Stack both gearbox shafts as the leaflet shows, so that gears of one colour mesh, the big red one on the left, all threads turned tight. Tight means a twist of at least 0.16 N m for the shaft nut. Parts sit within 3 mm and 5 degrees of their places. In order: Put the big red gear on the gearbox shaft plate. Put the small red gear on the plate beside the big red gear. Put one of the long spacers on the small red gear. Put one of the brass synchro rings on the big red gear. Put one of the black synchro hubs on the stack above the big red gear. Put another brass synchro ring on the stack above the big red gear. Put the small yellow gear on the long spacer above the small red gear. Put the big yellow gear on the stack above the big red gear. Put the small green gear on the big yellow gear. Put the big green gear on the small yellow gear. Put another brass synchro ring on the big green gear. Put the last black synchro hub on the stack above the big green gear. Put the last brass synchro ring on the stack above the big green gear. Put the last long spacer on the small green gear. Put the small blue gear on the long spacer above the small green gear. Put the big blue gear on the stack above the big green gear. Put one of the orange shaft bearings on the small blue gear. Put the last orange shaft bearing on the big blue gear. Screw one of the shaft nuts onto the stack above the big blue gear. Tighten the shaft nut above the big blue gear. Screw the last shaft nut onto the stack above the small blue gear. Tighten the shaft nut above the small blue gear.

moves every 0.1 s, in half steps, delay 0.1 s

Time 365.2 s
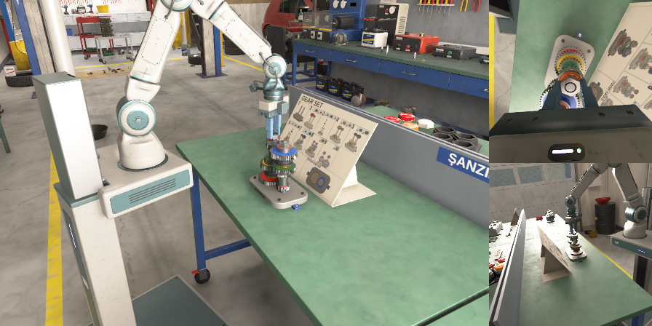C526 R522612534500600500577501563031e452501534

R502502499502614499500
R502502499502612499500
R501502497501612497500
R501502497501614497500
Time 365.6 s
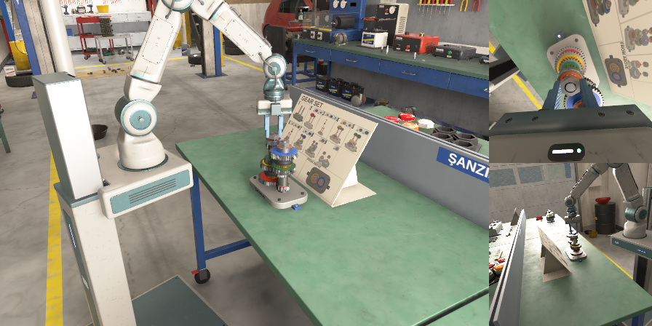C526 R522612534499600500599501488031e452502539

R501502497501614497500
R499502498499612498500
R499502498499610498500
R499502498499578498500
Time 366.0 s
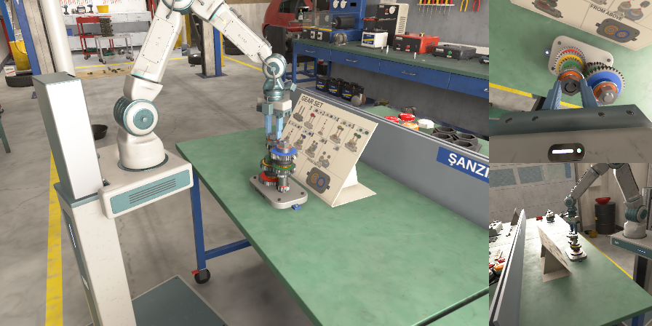C526 R522613534500600500561500420031e452503545

R499502498499534498500
hold
hold
R499502498499500498514
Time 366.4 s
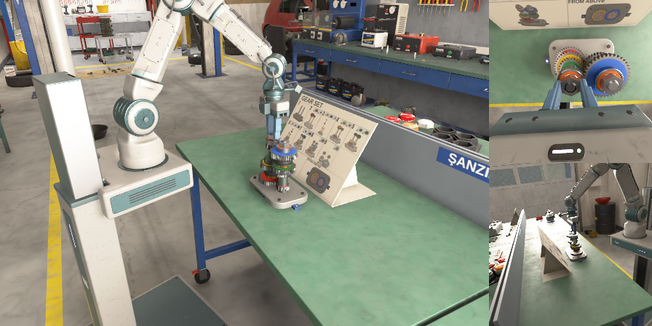C526 R522613534500600500548500412031e452503546

hold
hold
R500500500500498500500
R500500500500482500500
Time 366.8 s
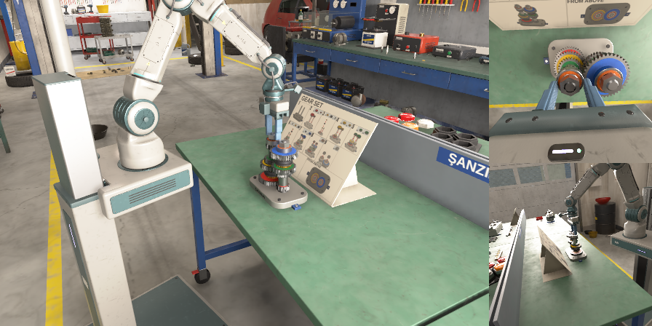C526 R522613534500600500548500412045e451503546

R500500500500442500500
R500500500500406500500
R502498499500390500500
R502498499500386500500
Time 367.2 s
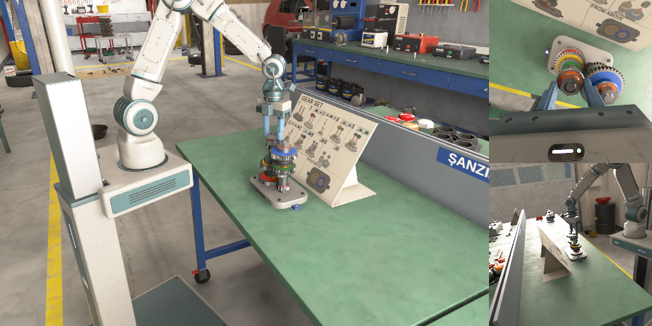C526 R522613534500600500587500451045e452502542

R500500500500386500500
R500500500500388500500
R500500500500388500500
R500500500500388500500
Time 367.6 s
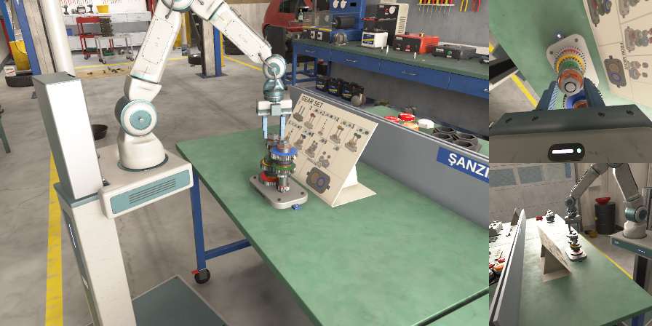C526 R522613534500600500596500529045e452501536

R500500500500388500500
R500500500500388500500
R500500500500386500500
R500500500500386500500
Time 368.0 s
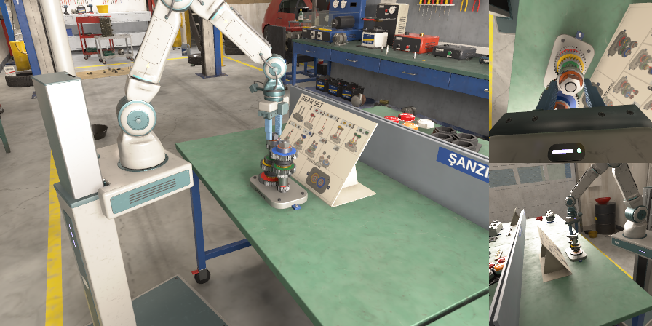C526 R522613534500600500545500589045e453501532

R501498502500388500500
R500498500499388498500
R500500500499388498500
R498500501500388500500
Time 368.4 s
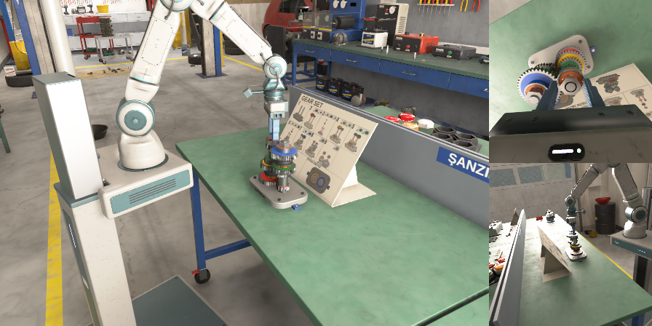C526 R522613534500600500467500594045e453500528

R500500500498386501500
R500500500500386500500
R500500500500388500500
R500500500500388500500
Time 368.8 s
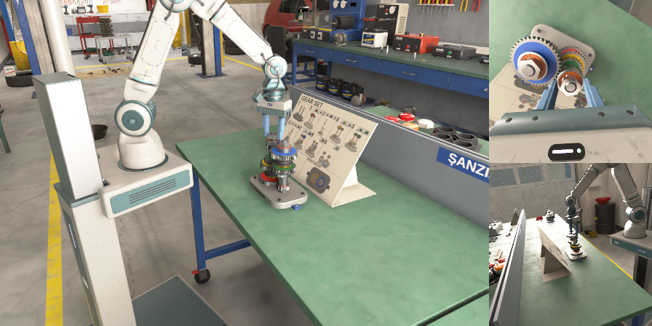C526 R522613534500600500409500541045e453500524

R500500500499388498500
R500500500499388498500
R500500500500388500500
R500500500500386500500
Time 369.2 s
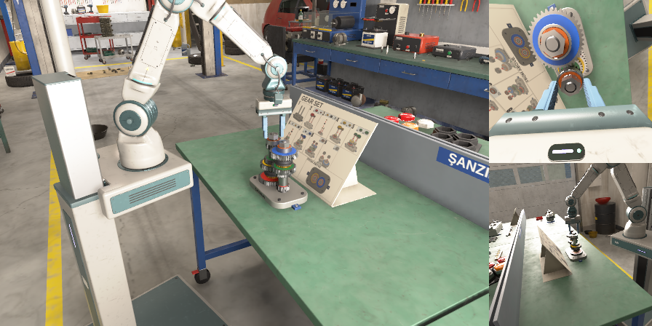C526 R522613534500600500407500463045e454500520

R500500500500386500500
R500500500499404498500
R500500500500446500500
R500500500500482500500
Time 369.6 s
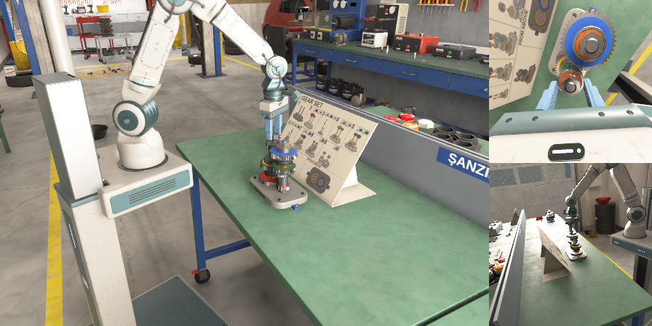C526 R522613534500600500447500415045e454501517

hold
hold
R500500500500502500479
hold
hold
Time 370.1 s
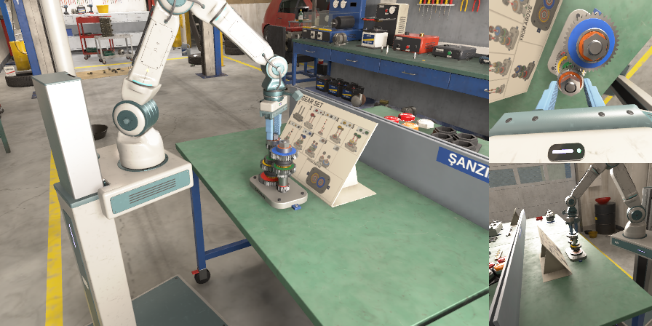C526 R522613534500600500448500415031e454501517

hold
R499500503500516500500
R499500503500558500491
R498500501500594500500
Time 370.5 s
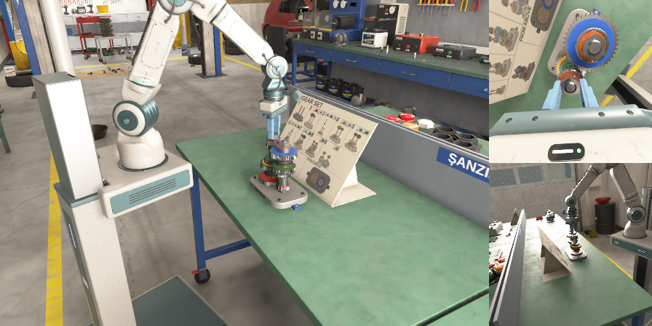C526 R522613534500600500441500419031e454501518

R500500500500610500500
R501500502501612502500
R501500502501614502500
R501500502500614500500
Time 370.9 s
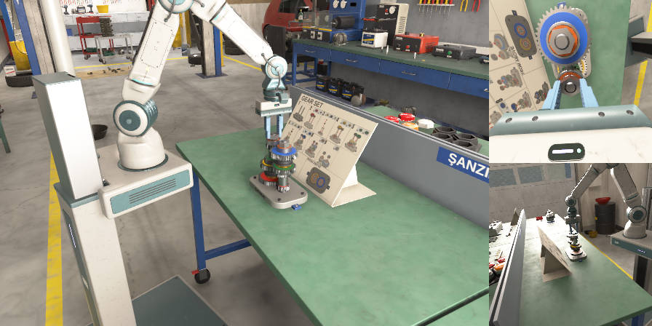C526 R522613534500600500401500484031e454500522

R501500502500612500500
R501500502502612499500
R501500502502614499500e499500512
R501500502500614500500
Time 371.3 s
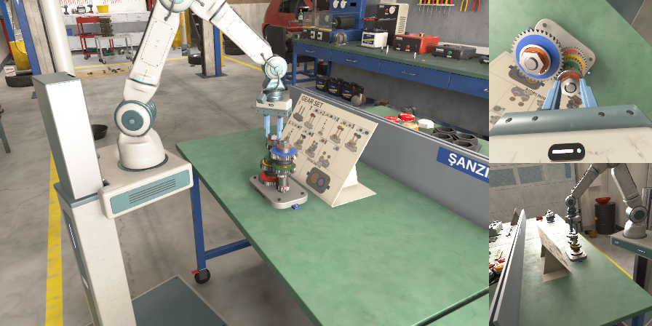C526 R522613534500600500420500560031e453500526

R501500502502612499500
R501500502502612499500
R503500501500612500500
R502500499500614500500
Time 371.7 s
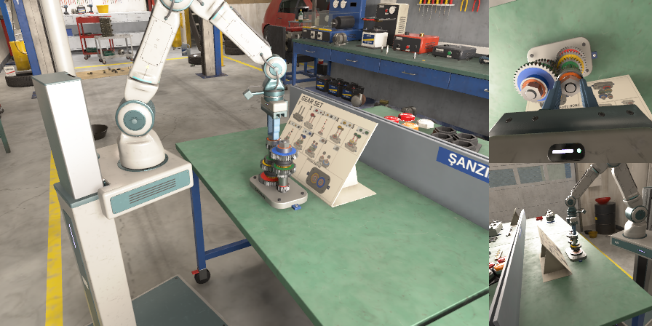C526 R522613534500600500488500599031e453500530

R502500499502614499500
R502500499502612499500
R502500499502612499500
R502500499502614499500
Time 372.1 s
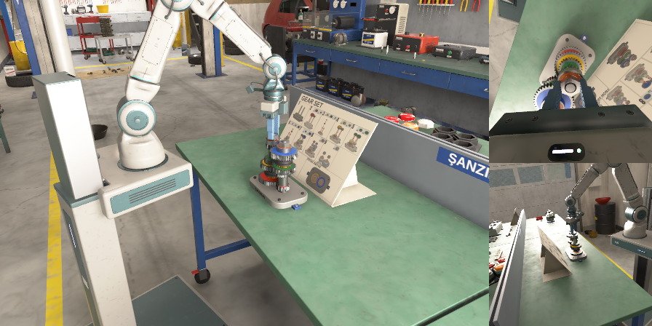C526 R522613534500600500563500578031e452501534

R502500499502614499500
R502500499502614499500
R502500499500612500500
R499500498499612498500
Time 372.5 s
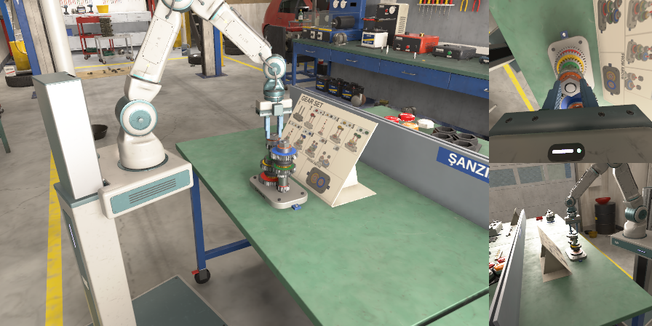C526 R522613534499600500600501508031e452502539

R499500498499612498500
R499500498500614500500
R499500498499614498500
R499500498499596498500e497504519
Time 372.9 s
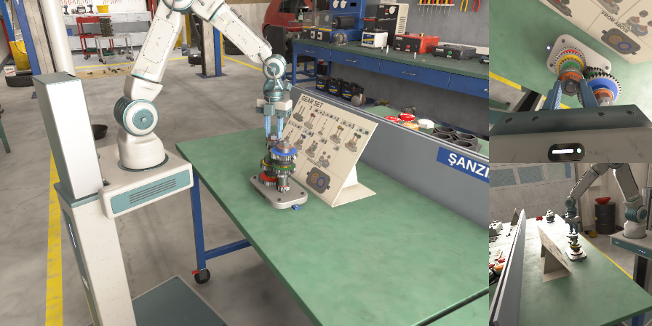C526 R522613534500600500575500433031e452503544

R499500498499554498500
R499500498499518498500
hold
hold
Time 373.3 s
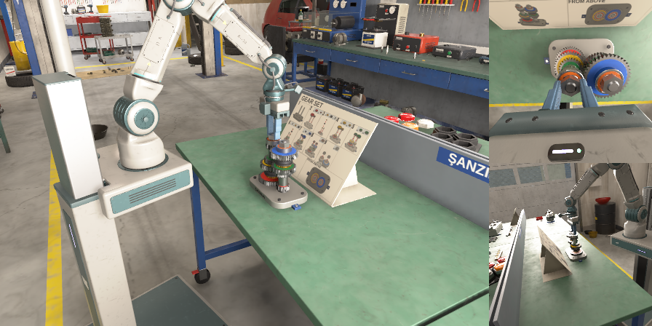C526 R522613534500600500548500412031e452503545

R499500498499500498514
hold
hold
hold
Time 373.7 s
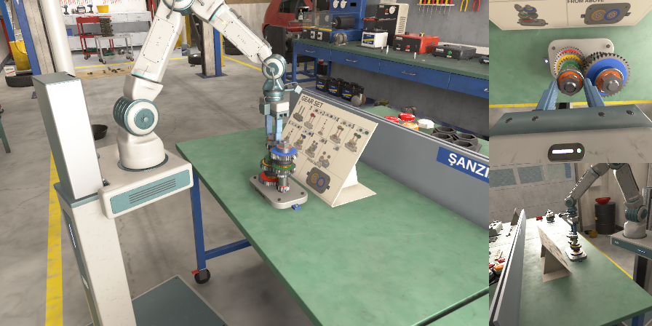C526 R522613534500600500548500412045e452503545

R500500500500482500500
R500500500500442500500
R500500500500406500500
R500500500500390500500
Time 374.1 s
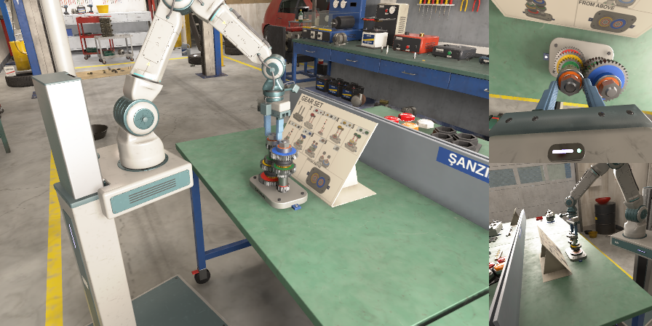C526 R522613534500600500576500435045e452502543

R500500500500386500500
R500500500500386500500
R500500500500388500500
R500498500500388500500
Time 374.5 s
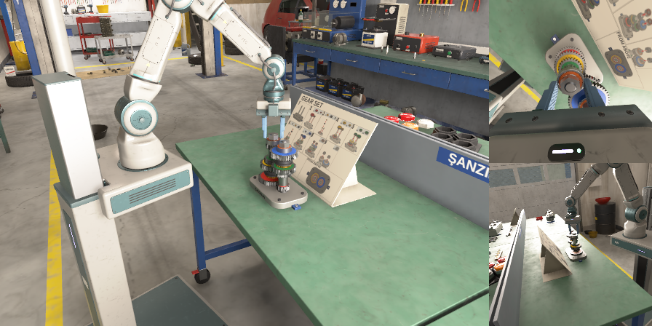C526 R522613534500600500600500510045e452501537

R501500502500388500500
R500500500498388501500
R500500500498388501500
R500500500500386500500
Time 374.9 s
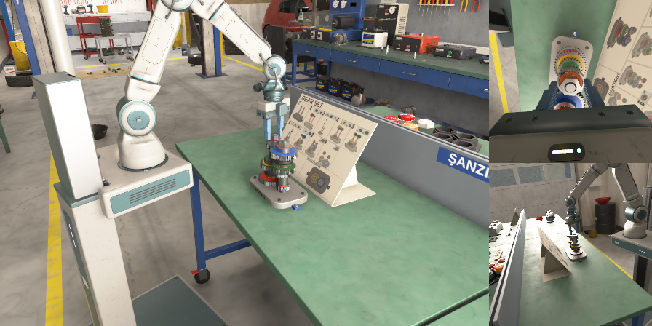C526 R522613534500600500562500578045e453501533

R500500500500386500500
R500500500500388500500
R501498502500388500500
R500498500500388500500
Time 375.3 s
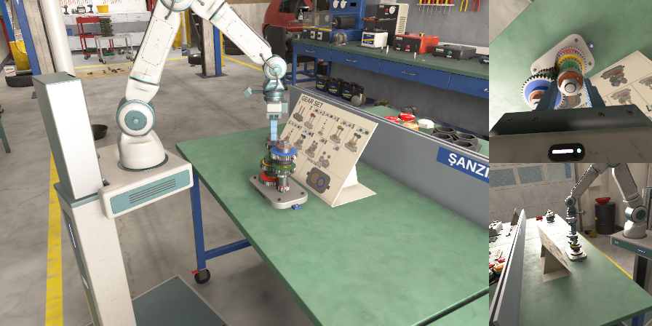C526 R522613534500600500486500599045e453500529

R500500500500388500500
R500500500500388500500
R500500500500386500500
R500500500500386500500
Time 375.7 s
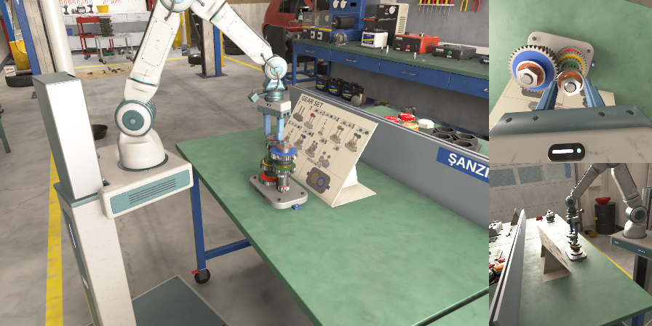C526 R522613534500600500419500559045e453500525

R500500500499388498500
R500500500499388498500
R500500500500388500500
R500500500500388500500
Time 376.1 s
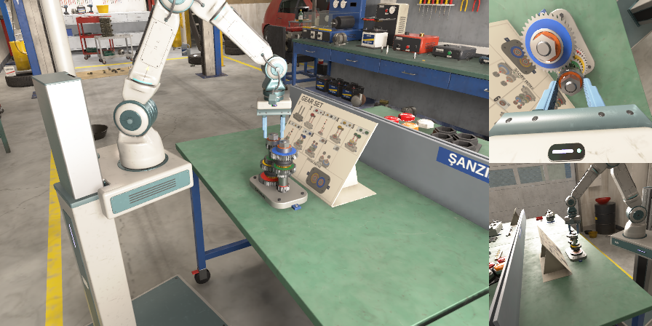C526 R522613534500600500402500483045e454501521

R500500500500388500500
R498500501499386498500
R500500500499404498500
R500500500500446500500
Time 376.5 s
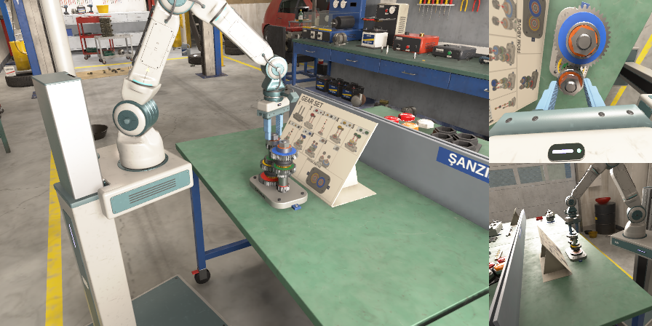C526 R522613534500600500441500419045e454501517

R500500500500482500500
hold
hold
R500500500500500500479
